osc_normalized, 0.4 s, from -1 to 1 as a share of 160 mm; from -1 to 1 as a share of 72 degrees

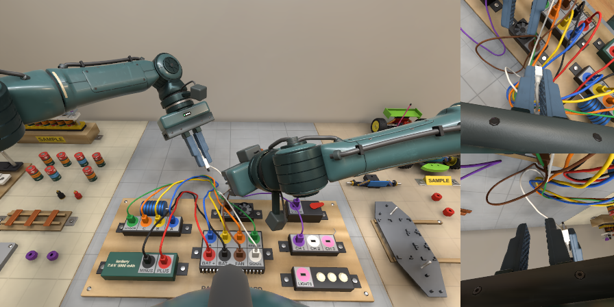R 443 -7 928, 59 41 -69, -55 83 3, 21. L 479 61 931, -51 -39 -76, -60 80 -1, 8. Base. Head 0 43. Camera 112 0 1294, 73 0 -68, 0 -100 0

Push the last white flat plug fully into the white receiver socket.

[0.002, -0.607, -0.007, -0.026, 0.141, -0.102, 0.62, -0.067, -0.159, 0.050, 0.011, -0.088, -0.279, 1.00, 0.000, 0.000, 0.000, 0.000, 0.000]
